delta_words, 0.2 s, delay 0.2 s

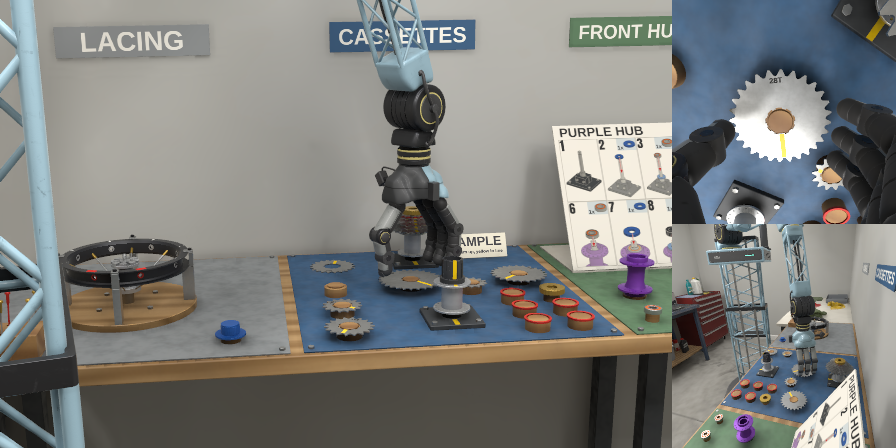R 133 434 1500, 0 100 0, 84 0 54, 98, tips 0 -62 176, 30 59 178, 0 59 178, -30 59 178. Base. Camera 489, 0 24 97, 100 2 0

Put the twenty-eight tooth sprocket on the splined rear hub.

R down 11 open 1t500500500i500500500m500500500r500500500 B500500500
